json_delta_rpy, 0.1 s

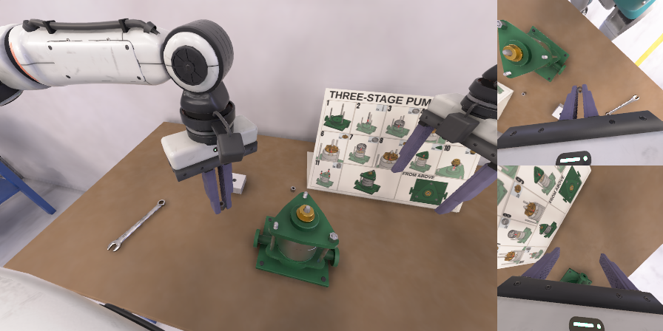R 522 -201 179, 0 0 -100, -84 -55 0, 100. L 346 164 164, -1 1 -100, -80 60 1, 12. Base. Head 21 43. Camera 148 30 480, 69 26 -68, 36 -93 0

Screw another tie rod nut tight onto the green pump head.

{"left": {"position": {"x": 0.5, "y": -22.8, "z": 5.3}, "rotation": {"roll": 0.0, "pitch": 0.0, "yaw": 0.7}, "grip": 0.00}}
